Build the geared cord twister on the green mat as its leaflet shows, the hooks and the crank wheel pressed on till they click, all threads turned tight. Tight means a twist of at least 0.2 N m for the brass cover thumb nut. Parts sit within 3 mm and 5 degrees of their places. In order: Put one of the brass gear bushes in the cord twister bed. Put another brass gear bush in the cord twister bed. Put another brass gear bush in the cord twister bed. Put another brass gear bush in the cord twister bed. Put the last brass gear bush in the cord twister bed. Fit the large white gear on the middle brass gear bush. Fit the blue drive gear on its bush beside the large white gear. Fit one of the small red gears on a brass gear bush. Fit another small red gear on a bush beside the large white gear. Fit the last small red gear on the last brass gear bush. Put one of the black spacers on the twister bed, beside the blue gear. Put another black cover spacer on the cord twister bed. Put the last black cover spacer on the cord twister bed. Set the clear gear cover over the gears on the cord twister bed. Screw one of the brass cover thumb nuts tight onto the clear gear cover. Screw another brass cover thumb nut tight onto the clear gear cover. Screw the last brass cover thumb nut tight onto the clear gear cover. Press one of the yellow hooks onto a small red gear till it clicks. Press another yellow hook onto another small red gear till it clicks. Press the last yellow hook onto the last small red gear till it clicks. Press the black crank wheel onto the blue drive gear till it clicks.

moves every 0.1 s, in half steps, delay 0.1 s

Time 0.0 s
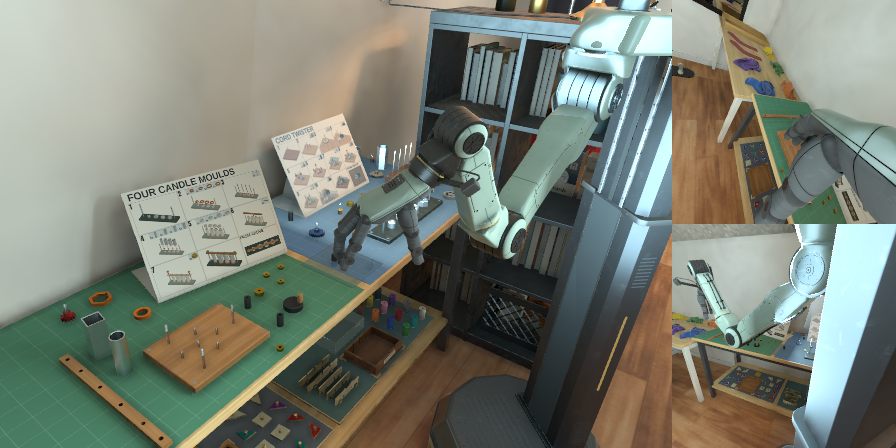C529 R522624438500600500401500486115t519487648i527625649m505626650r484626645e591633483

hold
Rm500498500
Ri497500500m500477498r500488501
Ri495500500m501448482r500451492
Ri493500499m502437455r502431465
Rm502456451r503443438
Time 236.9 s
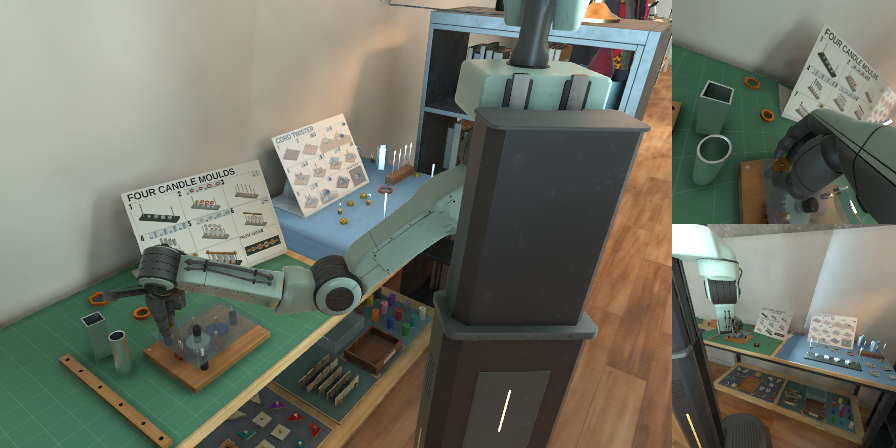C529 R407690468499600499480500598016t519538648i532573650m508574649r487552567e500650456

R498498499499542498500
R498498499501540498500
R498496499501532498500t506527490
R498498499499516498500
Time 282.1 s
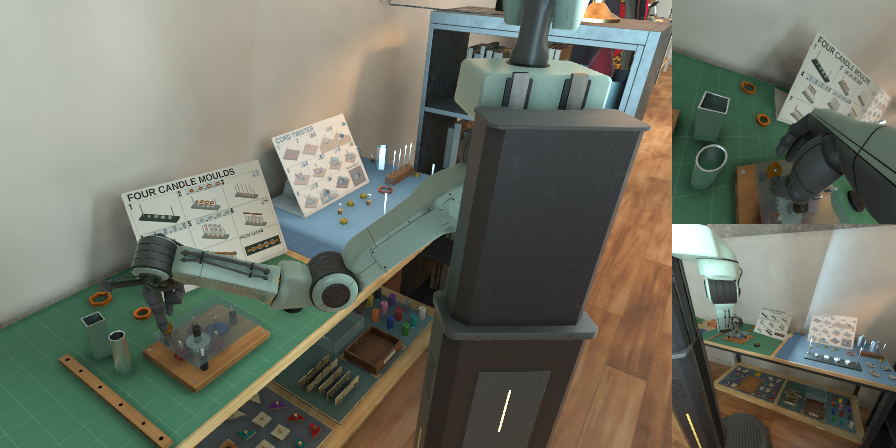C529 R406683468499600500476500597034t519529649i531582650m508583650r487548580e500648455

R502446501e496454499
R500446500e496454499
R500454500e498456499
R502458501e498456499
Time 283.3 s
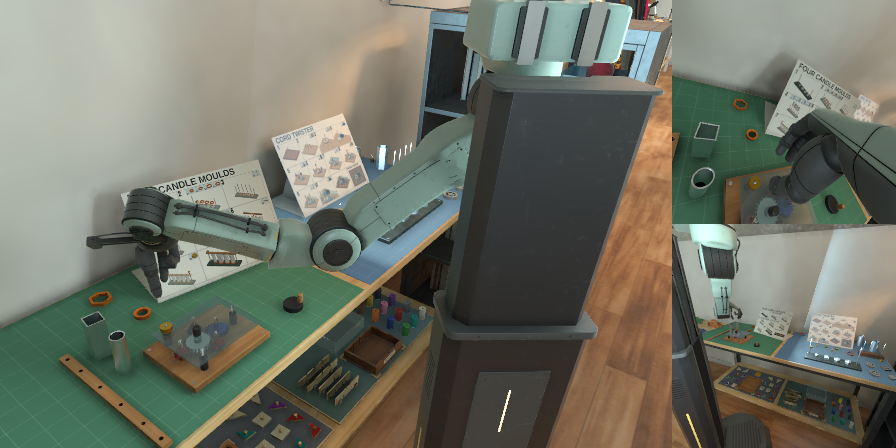C529 R406661468500600500476500597034t519529649i531582650m508583650r487548580e500624455

hold
R509500511
R521504529500496500500
R535510552500490500500
R548512572500488500500
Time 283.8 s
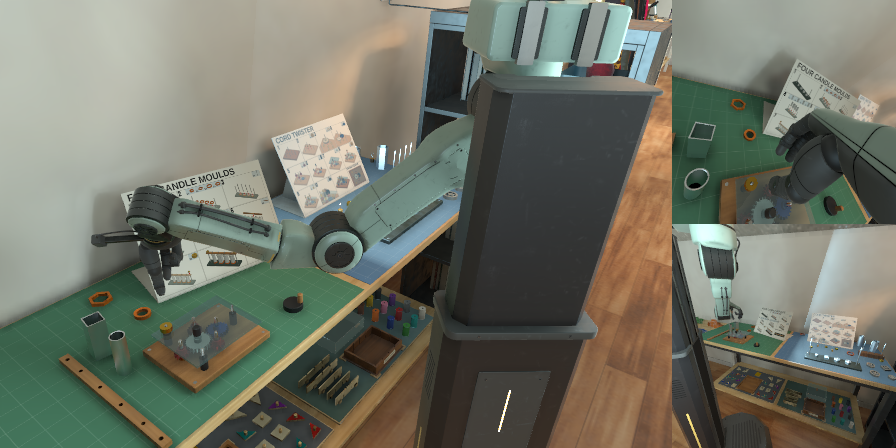C529 R408661471500600500475500597034t519529649i531582650m508583650r487548580e502627457

R554514585500488500500
R558516588500486500500
R558516586501484498500
R558516586501486498500
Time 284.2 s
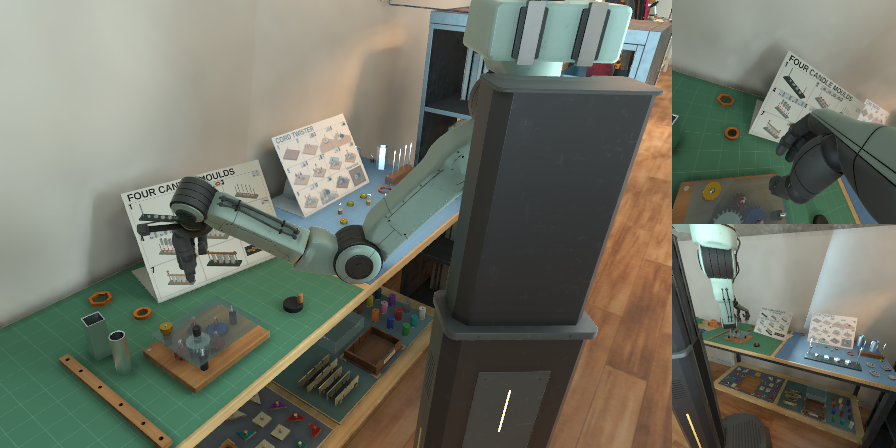C529 R420664488499600500465500594034t519529649i531582650m508583650r487548580e514640467

R558516588500486500500
R558516588500486500500
R560516588501486498500
R560516588501486498500
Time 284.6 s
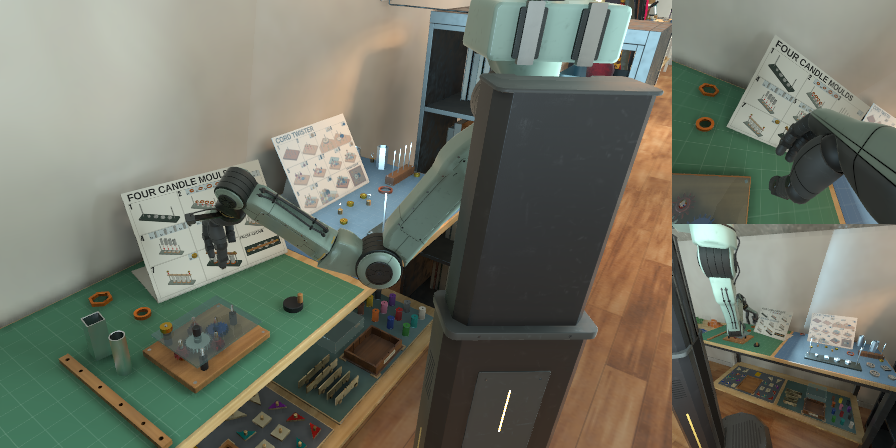C529 R433667508499600499454500589034t519529649i531582650m508583650r487548580e527649476

R558514588502486501500
R558514588502486501500
R558516586500486500500
R558516588500486500500
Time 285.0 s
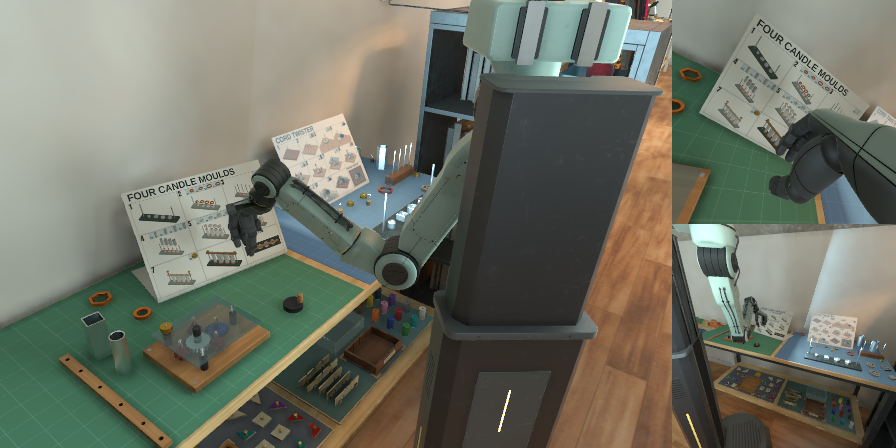C529 R446671528500600500444500583034t519529649i531582650m508583650r487548580e539654483

R558516588500486500500
R558516588502486501500
R556514587502486501500
R558514588500488500500
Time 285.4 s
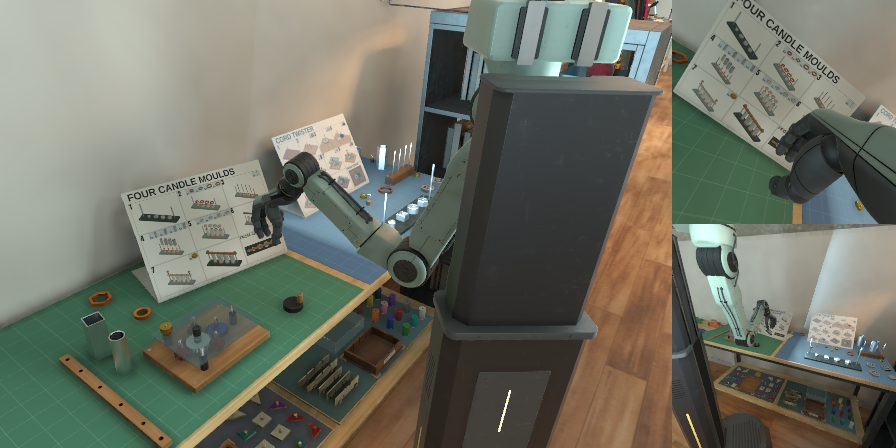C529 R459674547500600500435500576034t519529649i531582650m508583650r487548580e548657489

R558516586500488500500
R558516588502486501500
R558514588502486501500
R558516588500486500500
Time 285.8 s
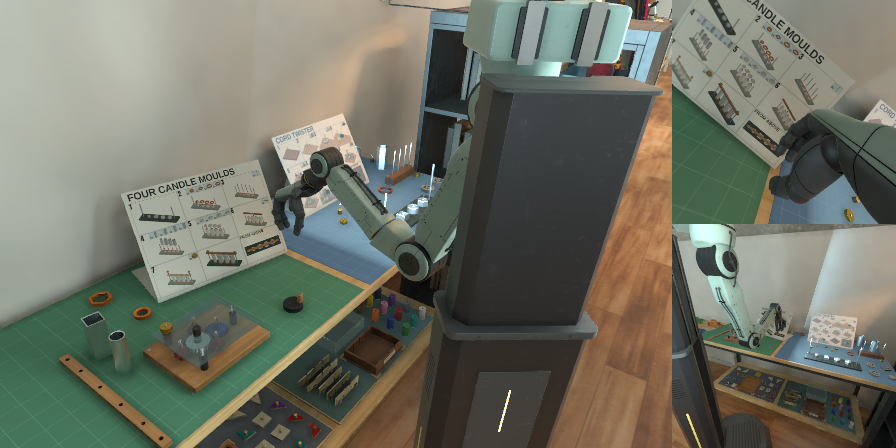C529 R472678567500600500427500568034t519529649i531582650m508583650r487548580e553657496

R558516588501486498500
R558514588502486499500
R558514588502486501500
R558514588500486500500
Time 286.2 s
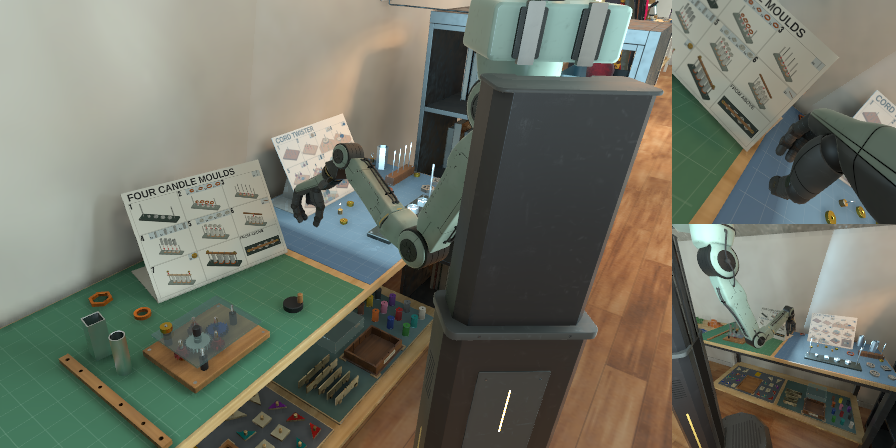C529 R485681586500600500419500559034t519529649i531582650m508583650r487548580e556654505

R558514588500486500500
R558516588502486501500
R558516586502486501500
R558514586502486501500
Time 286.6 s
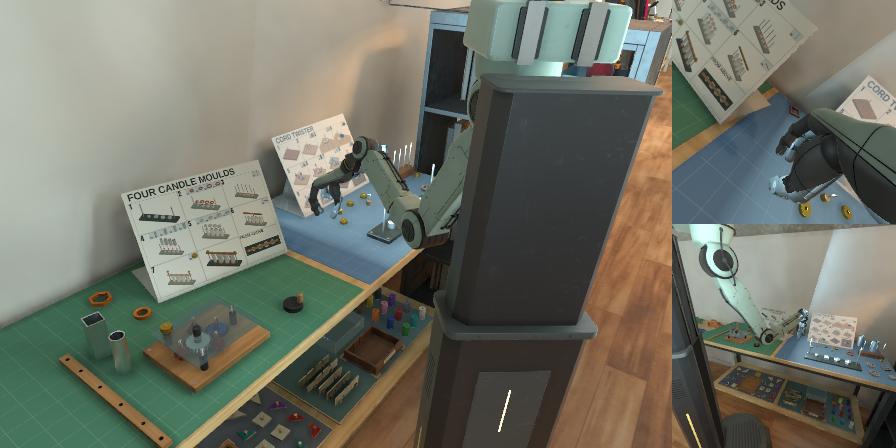C529 R498685606500600500413500549034t519529649i531582650m508583650r487549580e558649519

R557516583500488500500
R550522577501488498500
R538528557502490499500
R520534531
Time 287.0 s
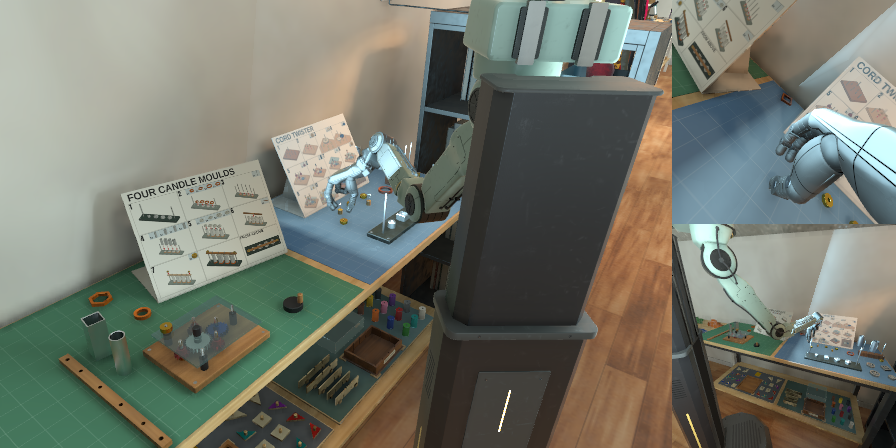C529 R510689625500600499408500540034t519529649i531582650m508583650r487549580e561639535

R507526510502500501500
R501510502
hold
hold
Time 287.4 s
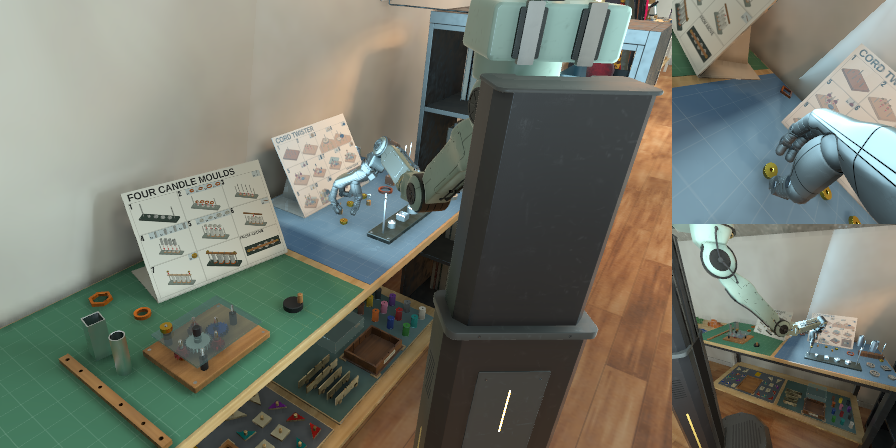C529 R513695629500600500407500538034t519529649i531582650m508583650r487549580e562636539

hold
hold
hold
R498500499
R498500499
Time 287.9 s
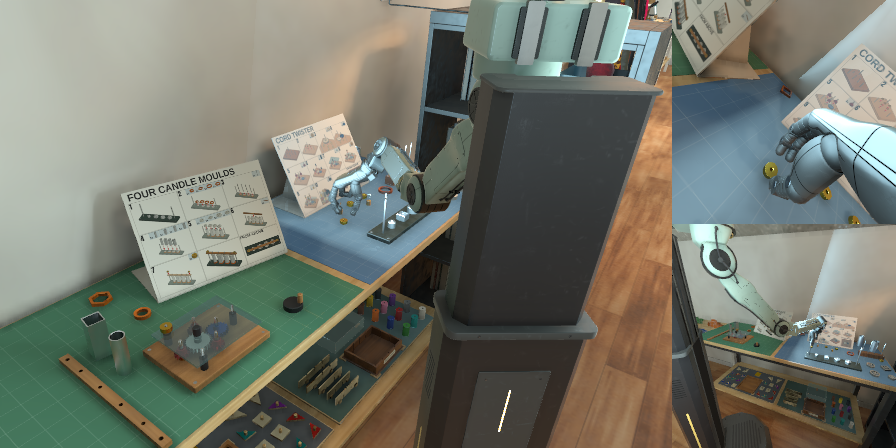C529 R513695629500600500408500538034t519529649i531582650m508583650r487549580e562636539

hold
hold
R496512501
R493526502500498500500
R496530501
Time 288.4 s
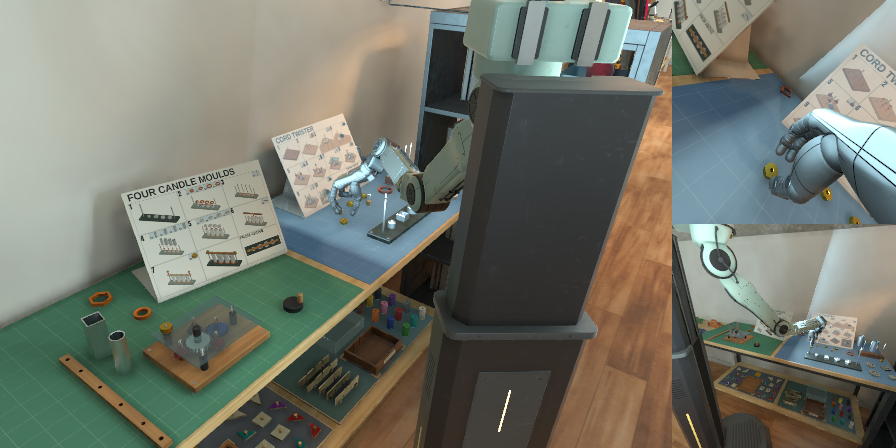C529 R512696629500600500408500538034t519529649i531582650m508583650r487549580e562636539

R500528500
R500522500
R500516500
R500510500
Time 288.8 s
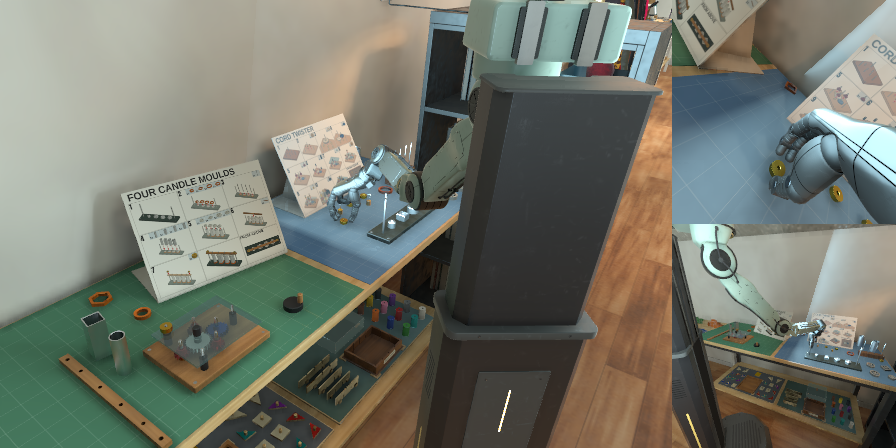C529 R511702629500600500407500537034t519529649i531582650m508583650r487549580e562634540

R500508500
hold
hold
hold
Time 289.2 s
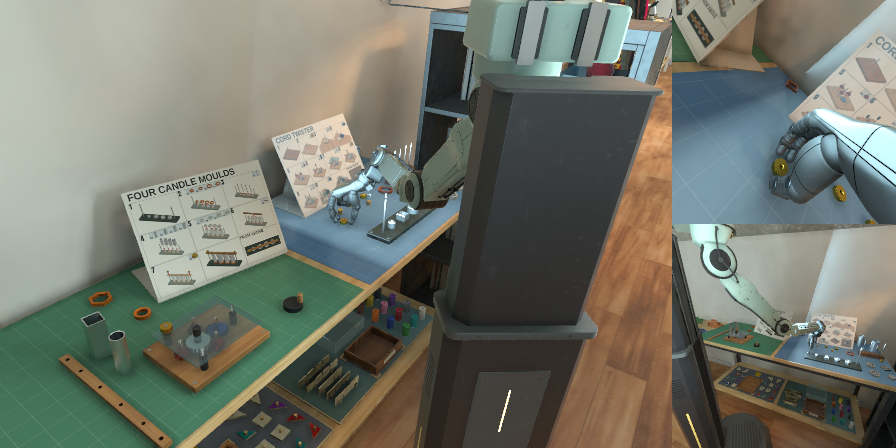C529 R511704629500600500407500537034t519529649i531582650m508583650r487549580e562634540

Rt500505499i500497500m500497500
Rt500506499i500494500m500493500
Rt500505500i500491500m500491500
Rt500503500i500496500m500495500
Rt500503500i499495500m500496500
